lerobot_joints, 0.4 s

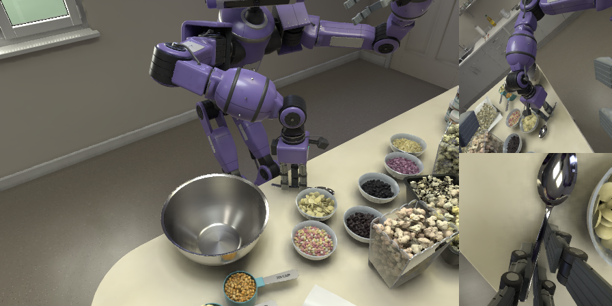R joints 128 77 -106 103 -78 65 7, 605 -210 24, 7 5 -100, 66 -75 1, 9. L joints 88 66 3 100 -49 89 -48, 493 113 437, -4 -92 -38, -89 21 -41, 128. Torso joints 398. Camera 1134 -733 721, -68 39 -62, 54 84 -6
{"right_j1.pos": 127.6, "right_j2.pos": 77.4, "right_j3.pos": -105.8, "right_j4.pos": 103.5, "right_j5.pos": -78.2, "right_j6.pos": 65.2, "right_j7.pos": 7.0, "right_grip.pos": 7, "left_j1.pos": 87.9, "left_j2.pos": 66.0, "left_j3.pos": 3.0, "left_j4.pos": 99.7, "left_j5.pos": -49.4, "left_j6.pos": 89.2, "left_j7.pos": -47.9, "left_grip.pos": 100, "t1.pos": 397.6}

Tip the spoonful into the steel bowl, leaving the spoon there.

{"right_j1.pos": 129.4, "right_j2.pos": 79.8, "right_j3.pos": -104.2, "right_j4.pos": 105.3, "right_j5.pos": -77.6, "right_j6.pos": 66.5, "right_j7.pos": 7.6, "right_grip.pos": 0, "left_j1.pos": 87.9, "left_j2.pos": 66.1, "left_j3.pos": 3.0, "left_j4.pos": 99.8, "left_j5.pos": -49.3, "left_j6.pos": 89.2, "left_j7.pos": -47.9, "left_grip.pos": 100, "t1.pos": 397.7}
